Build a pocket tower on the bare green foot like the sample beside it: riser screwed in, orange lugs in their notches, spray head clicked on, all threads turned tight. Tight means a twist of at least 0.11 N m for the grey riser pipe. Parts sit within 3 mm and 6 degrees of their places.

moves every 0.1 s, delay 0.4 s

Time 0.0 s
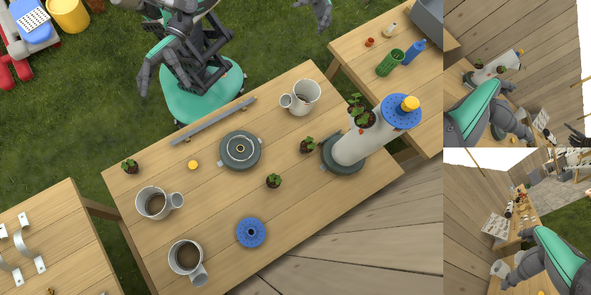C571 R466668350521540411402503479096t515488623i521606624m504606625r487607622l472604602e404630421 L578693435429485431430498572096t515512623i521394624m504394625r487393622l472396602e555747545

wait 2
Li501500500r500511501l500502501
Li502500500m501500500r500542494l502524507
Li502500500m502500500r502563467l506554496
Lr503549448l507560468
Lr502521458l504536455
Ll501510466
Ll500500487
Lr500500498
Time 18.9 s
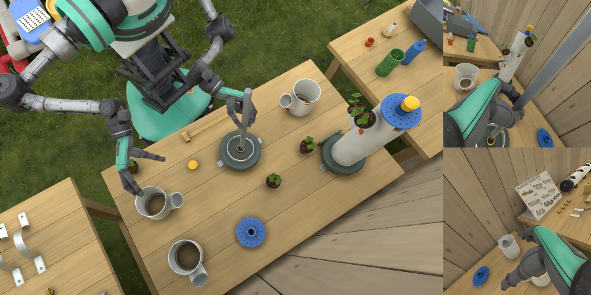C571 R451707301571558461451501413096t515488623i521606624m504606625r487607622l472604602e347689360 L522712344525541412404500473012t514467624i524442626m506438625r490457556l478458551e503732452

L500503499500500502500e502498499
L500507497501500503500e504497499
L500509497e505496500
L500508499e505497502
L500505500e504499503
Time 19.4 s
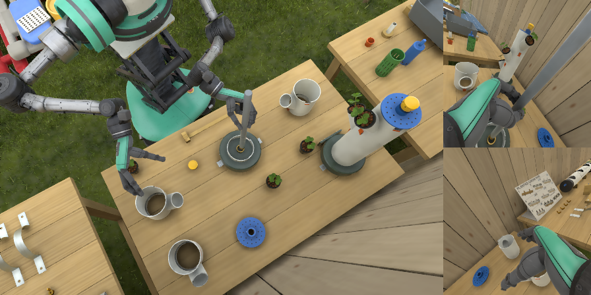C571 R451707301571558461451501413096t515488623i521606624m504606625r487607622l472604602e347689360 L522713344525541412404500473012t514467624i524442626m506438625r490457556l478458551e503732453

L500504501
hold
L500501500
L500501500
hold
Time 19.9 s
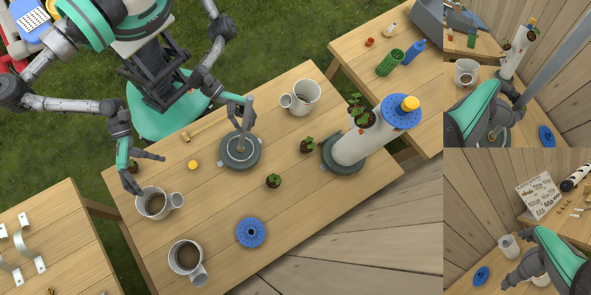C571 R451707301571558461451501413096t515488623i521606624m504606625r487607622l472604602e347689360 L522717342524542413404498473012t514467624i524442626m506438625r490457556l478458551e505731453

hold
L500501500500505500500
L501501500500511500500
L502501501500516500500
L502501501500519500500
L502501500500520500500e519501523
L502501500500520500500
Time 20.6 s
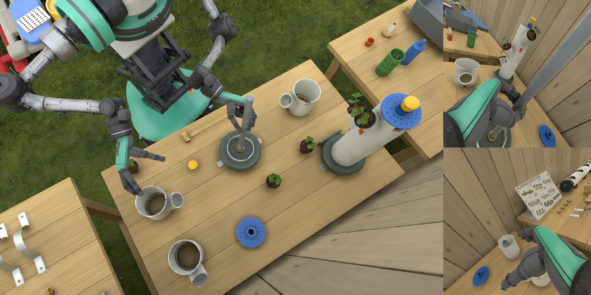C571 R451707301571558461451501413096t515488623i521606624m504606625r487607622l472604602e347689360 L522717342522542412403498475012t515467624i524442626m506438625r490457556l478458551e505732454

L502501500500520500500
L502501500500520500500
L502501500500521500500e519490518
L502501500500521500500
L502501500500520500500
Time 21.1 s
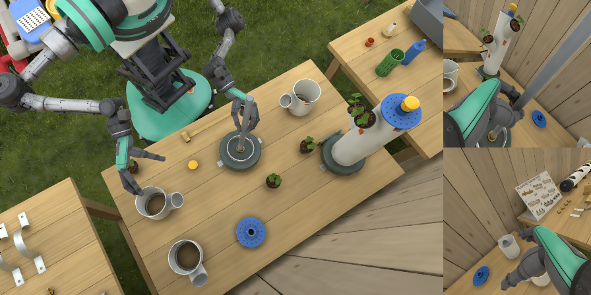C571 R451707301571558461451501413096t515488623i521606624m504606625r487607622l472604602e347689360 L522717342494542410400499506012t515467624i524442626m506438625r490457556l478458551e513733464

L502500499500520500500
L502500499500520500500
L502500499500520500500
L502500499500520500500t504475490m499513494
L502500499500520500500
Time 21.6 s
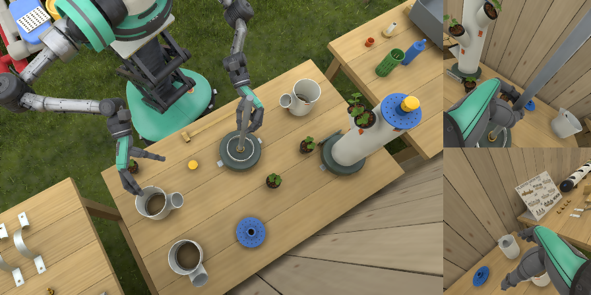C571 R451707301571558461451501413096t515488623i521606624m504606625r487607622l472604602e347689360 L522717342461543418410500543012t515467624i524442626m506438625r490457556l478458551e524727473

L502499499500520500500e506483493
L502499499500519500500
L501498499500517500500
L501498499499514500500
L500498500499509500500
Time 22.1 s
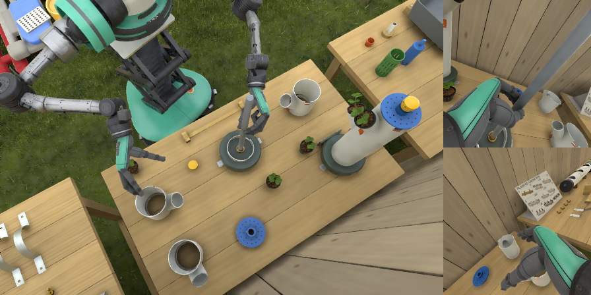C571 R451707301571558461451501413096t515488623i521606624m504606625r487607622l472604602e347689360 L522718342436544437430500572012t515467624i524442626m506438624r490457556l478458551e529717473

hold
hold
hold
hold
Ri501500500r500492501l500499501
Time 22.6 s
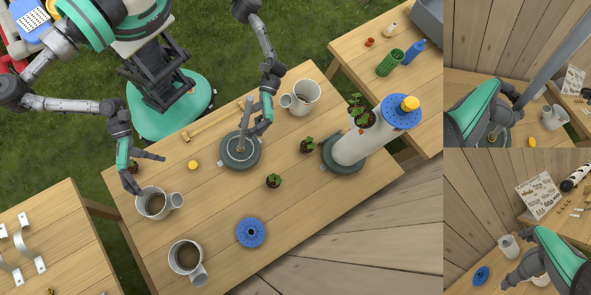C571 R451707301571558461451501413096t515488623i521606624m504606625r487607622l472604602e347689360 L522718342423544454448500586012t515467624i524442626m506438624r490457556l478458551e527716467

Ri502500500m501500500r500462496l502480507
Ri502500500m502500500r502438471l505448498
Rm502500500r502449450l507439471
Rr503476452l505461452
Rl502488465
Rl500501484
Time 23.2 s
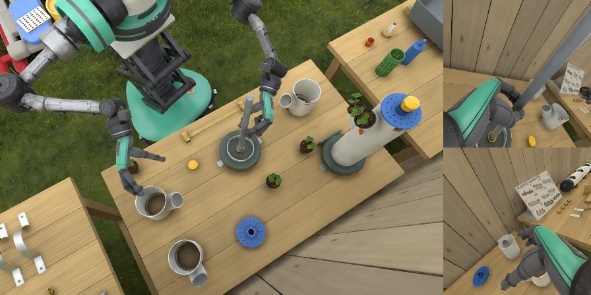C571 R451707301571558461451501413096t515488623i523605624m505606625r487578620l473590608e347689360 L522718342423544454449500586012t515467624i524442626m506438624r490457556l478458551e527716467

Rr500500498
Rl500501497 L500499501t502487496i499508497m500506498
Lt501500500i500501500m500501500
L500500501t500501500i500499500m500499500
Lt500501500i499498500m500498500
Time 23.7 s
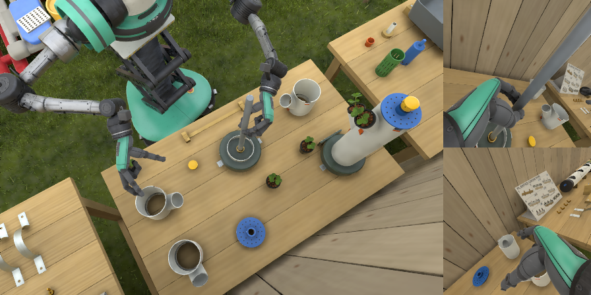C571 R451707301571558461451501413096t515488623i523606624m506606625r490540567l479539562e347689360 L522718342423544454449500586012t515467624i524442626m506438624r490457556l478458551e527716467

Lt500501500
Lt500502500i500498500m500498500
L505497504t500508500i500489499m500492500r500502504l500501503
L514491509t500513500i500484499m500486500
L523485515m500490500r500502507l501502506
L528484521500499499500i500494500r500500504l500501503e511491515
L527488530501496498500r500500503l500500503
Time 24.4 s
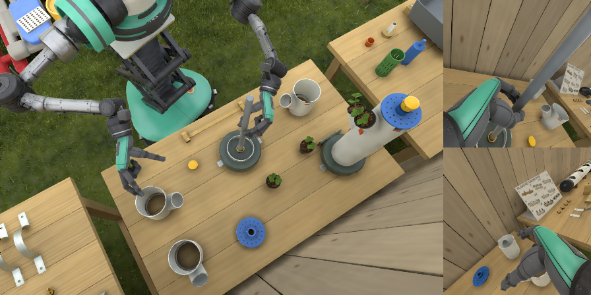C571 R451707301571558461451501413096t515488623i523606624m506606625r490540566l478539560e347689360 L522718342423544454449500586019t515470624i523438626m506435625r490457556l478458551e527716467

L521496541502493497500r500500502l500500502
L507502549502492498500r500500502
L488506551501496499500r500500502
L472503546500500499500l501500501
L463498538500503499500r500501501e501498543
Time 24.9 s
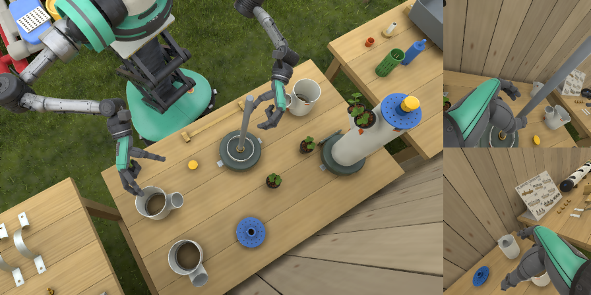C571 R451707301571558461451501413096t515488623i523606624m506606625r490540566l478539560e347689360 L533712351425545452447501585045t515483624i523423625m506423625r490459563l478460556e532713474

L464494529r500501501e501494532
L471494520501503500500l500501501
L481496512
L491497505500502500500
hold
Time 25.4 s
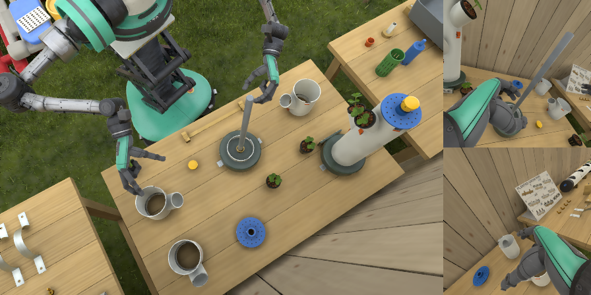C571 R451707301571558461451501413096t515488623i523606624m506606625r490540566l478539560e347689360 L525712375429548448442502581045t515484624i523423625m506423625r490459566l479460559e536714504

hold
hold
R500498500 L500498500
R500494501e500497501 L500494500e498498498
R499488501e500493501 L500488500e495495498
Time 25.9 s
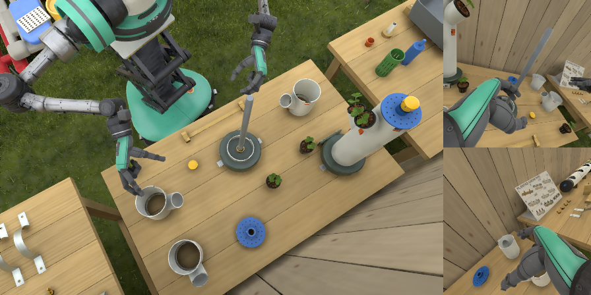C571 R451707301571558461451501413096t515488623i523606624m506606625r490540566l478539560e347689360 L518711380428548450444502583045t515484624i523423625m506423625r490460566l478461560e536714506

R499482501e499489502 L499482501e493490498
R499479501e500487502 L498480501e492486498
R499475500499500499500e501485502 L499475501500500499500e492482498
R499472500e501485502 L500472500e492480497
R499473500500500500500e502485502 L501472500e493479497
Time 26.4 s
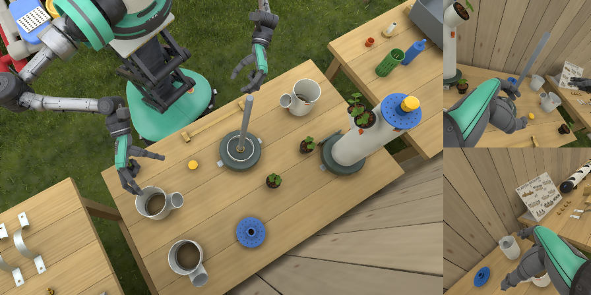C571 R451702301571558461451501413096t515488623i523606624m506606625r490540566l478539560e347687360 L518707380428548450444501583045t515484624i523423625m506423625r490460566l478461560e534712506

R500476500e502484501 L499476500e493480498
R500478500e502484501 L500479500e493480499
R500479500e502484502 L500479500e493480499
R500478500e502482502 L500477500e494479499
R500478501e502482502 L500478500e494480499
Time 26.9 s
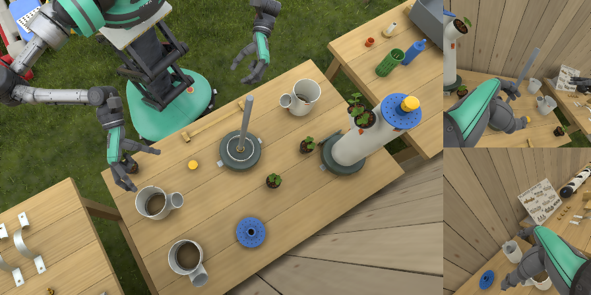C571 R451690301572557460451501413096t515488623i523606624m506606625r490540566l478539560e347681361 L518694380428549450444502583045t515484624i523423625m506423625r490460566l478461560e531704504

R500478500e501482502 L500479500e494480499
R500479500e502482502 L500478500e494479499
R500478500e502480502 L500478500e494479499
R500477500e502480502 L500477500e495479499
R500478500e502480501 L500479500e495479499
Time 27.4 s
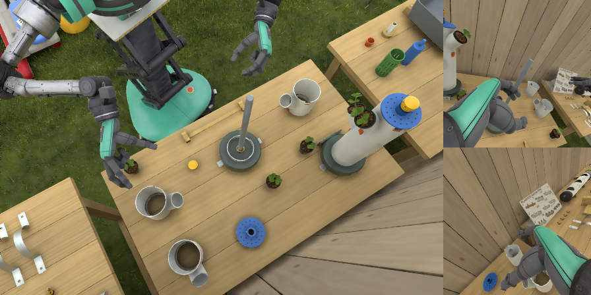C571 R451677301572557460451501413096t515488623i523606624m506606625r490540566l478539560e348670362 L518682380428549450444502583045t515484624i523423625m506423625r490460566l478461560e527691503

R500479500e501480501 L500479500e495480499
R500480500e501480502 L500480500e495481499
R500480500e501481501 L500480500e495481499
R500480500e502481501 L500480500e496480499
R500480500e501480501 L500480500e496480498
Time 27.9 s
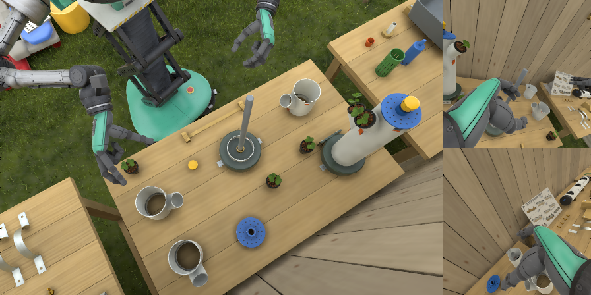C571 R451667301572557460451501413096t515488623i523606624m506606625r490540566l478539560e349662363 L518672380428549450444502583045t515484624i523423625m506423625r490460566l478461560e525682503

R500480500e501479501 L500479500e495481498
R500479500e501479501 L500479500e495481498
R500479500501500500500e502479501 L500479500e496480498
R500479500e502478500 L500479500e496481498
R500481500e501479501 L500481500500500501500e495483497
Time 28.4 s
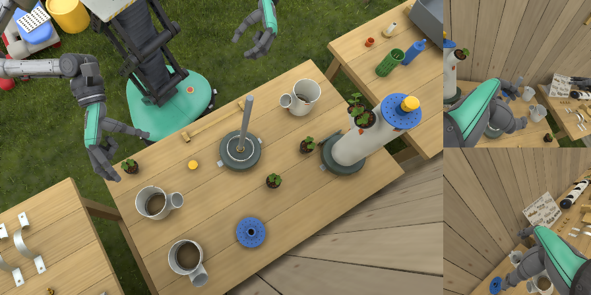C571 R451657301572557460451501413096t515488623i523606624m506606625r490540566l478539560e349652364 L518661380428549450444502583045t515484624i523423625m506423625r490460566l478461560e523672502

R500485500e500479501 L500485499e494484498
R500490500e500484501 L500490499e495489498
R500495500500500501500e500491500 L500494500e496496498
hold
L500499500
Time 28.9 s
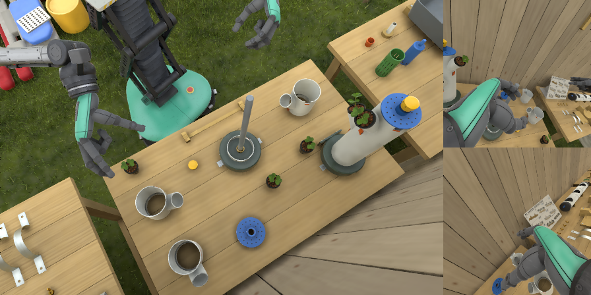C571 R451646301572558461451502413096t515488623i523606624m506606625r490540566l478539560e349639364 L518650380428548450444501583045t515484624i523423625m506423625r490460566l478461560e520661501

hold
hold
hold
B502501502
B507502508
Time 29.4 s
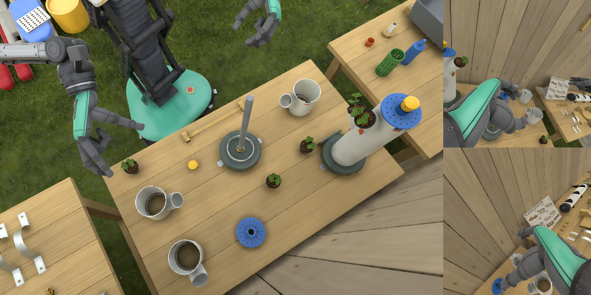C571 R451645301571559461451501413096t515488623i523606624m506606625r490540566l478539560e349637364 L518650380428548450444501583045t515484624i523423625m506423625r490460566l478461560e519660500

B515505516
B523507523
B530510529
B534511535
B537513539
B538513540
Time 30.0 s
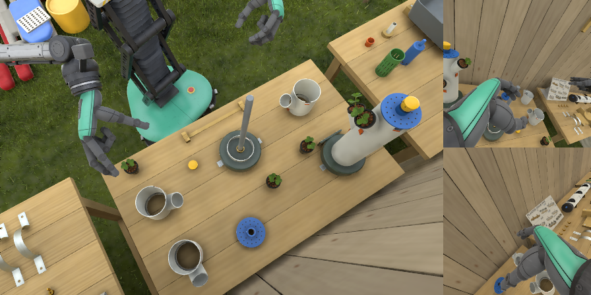C571 R456644301572558462453501412096t515488623i523606624m506606625r490540566l478539560e354637362 L521649381429548449442501581045t515484624i523423625m506423625r490460566l478461560e521660501

B538513539
B536512538
B532511534
B527510529
B521507522
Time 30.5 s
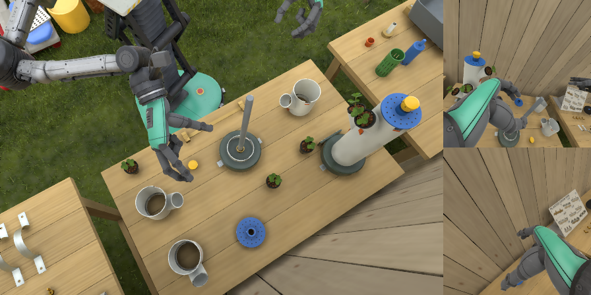C571 R495645299576559472464501407096t515488623i523606624m506606625r490540566l478539560e385637347 L550649387436548440432501574045t515484624i523423625m506423625r490460566l478461560e533660506

B514504514
B506502506
R495498500500500499500
hold
L498498501
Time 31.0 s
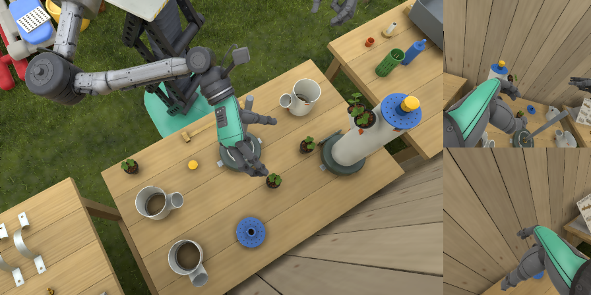C571 R531645303579559481475501403096t515488623i523606624m506606625r490540566l478539560e416637337 L575650396443548433424501565045t515484624i523423625m506423625r490460566l478461560e544660513

hold
hold
hold
hold
hold
